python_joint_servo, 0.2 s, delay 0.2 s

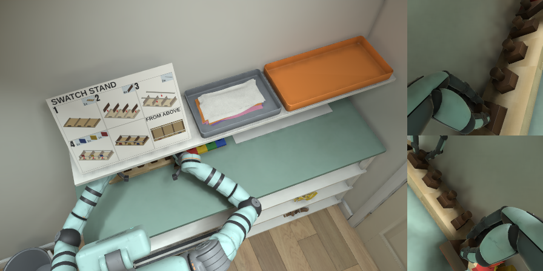R joints 42 54 -19 110 68 -85 54, 584 -255 85, 13 3 -99, 97 21 13, 12, tips 13 27 105, 18 52 105, 3 51 106. L joints 71 16 -37 69 53 -75 41, 666 -27 58, 12 -3 -99, -86 50 -12, 11, tips 14 -26 104, 17 -51 105, 4 -49 105. Torso joints 173. Base. Camera -145 -182 1449, 51 -14 -85, -33 -94 -4
right.servo_j([0.735, 0.946, -0.330, 1.918, 1.183, -1.484, 0.937])
right.gripper.move(0.012)
right.move_thumb(0.013, 0.027, 0.105)
right.move_index(0.018, 0.052, 0.105)
right.move_middle(0.003, 0.051, 0.106)
left.servo_j([1.238, 0.279, -0.653, 1.212, 0.921, -1.318, 0.715])
left.gripper.move(0.011)
left.move_thumb(0.014, -0.026, 0.104)
left.move_index(0.017, -0.051, 0.105)
left.move_middle(0.004, -0.049, 0.105)
torso.move(0.173)
base.move(0.000, 0.000, 0.000)

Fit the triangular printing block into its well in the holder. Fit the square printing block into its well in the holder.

right.gripper.move(0.000)
right.move_thumb(0.014, 0.039, 0.101)
right.move_index(0.017, 0.046, 0.103)
right.move_middle(0.004, 0.046, 0.104)
left.servo_j([1.237, 0.279, -0.653, 1.211, 0.921, -1.317, 0.715])
left.gripper.move(0.020)
left.move_thumb(0.014, -0.020, 0.104)
left.move_index(0.017, -0.057, 0.105)
left.move_middle(0.004, -0.056, 0.105)
